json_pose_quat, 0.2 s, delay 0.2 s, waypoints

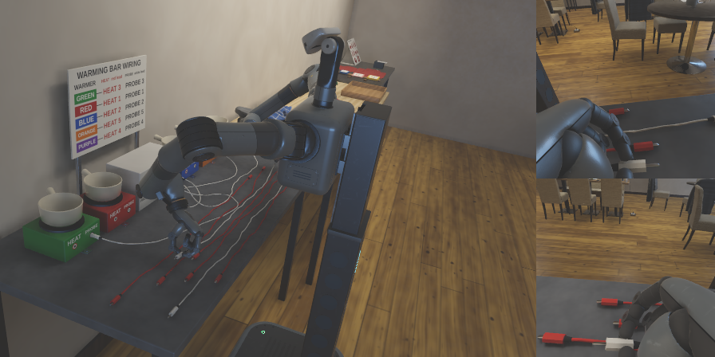R 305 -518 48, -8 -52 -85, -96 26 -7, 0, tips 16 33 108, 25 55 109, 6 45 65, -13 42 58. L 304 382 45, 1 52 -85, 97 19 12, 0, tips 16 -33 108, 25 -54 110, 6 -45 66, -13 -42 58. Base. Camera -207 1378 827, 25 -88 -41, -93 -33 13
{"right": {"position": [0.305, -0.518, 0.048], "rotation": [0.193, 0.577, -0.770, 0.190], "gripper": 0.000, "thumb": [0.016, 0.033, 0.108], "index": [0.025, 0.055, 0.109], "middle": [0.006, 0.045, 0.065], "ring": [-0.013, 0.042, 0.058]}, "left": {"position": [0.304, 0.382, 0.045], "rotation": [0.166, -0.600, -0.753, -0.212], "gripper": 0.000, "thumb": [0.016, -0.033, 0.108], "index": [0.025, -0.054, 0.110], "middle": [0.006, -0.045, 0.066], "ring": [-0.013, -0.042, 0.058]}, "base": [0.000, 0.000, 0.000]}

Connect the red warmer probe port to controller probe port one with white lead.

{"right": {"position": [0.313, -0.481, 0.061], "rotation": [0.191, 0.576, -0.772, 0.190], "gripper": 0.001, "thumb": [0.018, 0.045, 0.103], "index": [0.024, 0.044, 0.102], "ring": [-0.013, 0.043, 0.057]}, "left": {"position": [0.315, 0.377, 0.057], "rotation": [0.159, -0.626, -0.732, -0.216], "gripper": 0.001, "thumb": [0.019, -0.046, 0.102], "index": [0.024, -0.042, 0.102]}}
